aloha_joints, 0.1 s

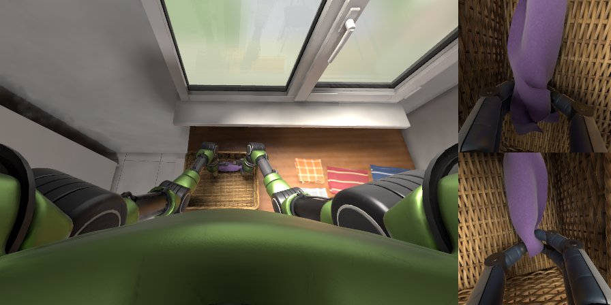R joints -15 3 61 20 -88 7, 389 -75 46, 20 24 -95, 98 -7 19, 0, tips 0 -6 144, 12 8 146, -12 7 146. L joints -20 6 54 14 -88 12, 389 75 33, 18 -12 -98, -98 2 -18, 14, tips 0 17 144, 12 -14 146, -12 -14 146. Torso joints 842. Base. Head 0 69. Camera 89 0 1071, 36 0 -93, 0 -100 0
[-0.346, 0.109, 0.950, 0.242, -1.529, 0.208, 0.11, 0.000, 0.017, 0.144, 0.012, -0.014, 0.146, -0.012, -0.014, 0.146, -0.258, 0.044, 1.058, 0.349, -1.540, 0.123, 0.00, 0.000, -0.006, 0.144, 0.012, 0.008, 0.146, -0.012, 0.007, 0.146, 0.842, 0.000, 0.000, 0.000, -0.001, 1.200]

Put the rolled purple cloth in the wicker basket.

[-0.346, 0.109, 0.949, 0.242, -1.529, 0.206, 0.00, 0.000, 0.011, 0.142, 0.012, -0.008, 0.144, -0.012, -0.008, 0.144, -0.258, 0.044, 1.058, 0.349, -1.540, 0.123, 0.00, 0.000, -0.001, 0.142, 0.012, 0.001, 0.144, -0.012, 0.003, 0.145, 0.842, 0.000, 0.000, 0.000, -0.001, 1.199]
